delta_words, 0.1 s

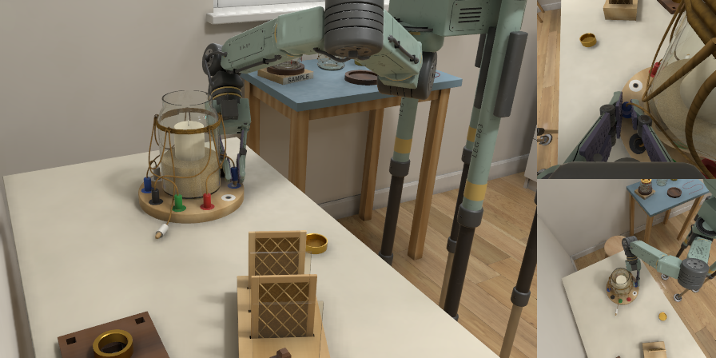R -59 474 993, 13 72 -68, -99 2 -16, 12. Base. Camera 522, 1 44 90, 100 -2 0

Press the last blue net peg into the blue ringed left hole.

R near 2 tipaway 0 close 6 B500500500
